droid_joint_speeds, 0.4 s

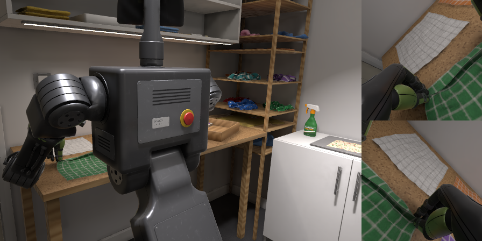R joints 44 19 -40 84 24 -73 27, 602 -118 27, 1 0 -100, 98 18 1, 0, tips 16 36 123, 21 47 124, 4 42 124, -12 47 122, -27 49 109. L joints 42 12 -37 83 18 -76 25, 600 86 28, 0 0 -100, -99 17 0, 0, tips 16 -42 126, 21 -54 126, 6 -48 126, -12 -47 122, -27 -49 109. Torso joints 463. Base. Camera -555 401 453, 73 -64 -22, -65 -76 3

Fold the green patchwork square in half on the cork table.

[-0.06, 0.08, 0.03, 0.33, -0.04, -0.15, 0.10, 1.00, 0.000, 0.000, 0.000, 0.000, 0.000, 0.000, 0.000, 0.000, 0.000, 0.000, 0.000, 0.000, 0.000, 0.000, 0.000, -0.06, 0.08, 0.01, 0.33, -0.04, -0.16, 0.07, 1.00, 0.000, 0.000, 0.000, 0.000, 0.000, 0.000, 0.000, 0.000, 0.000, 0.000, 0.000, 0.000, 0.000, 0.000, 0.000, 0.000, 0.000, 0.000, 0.000]
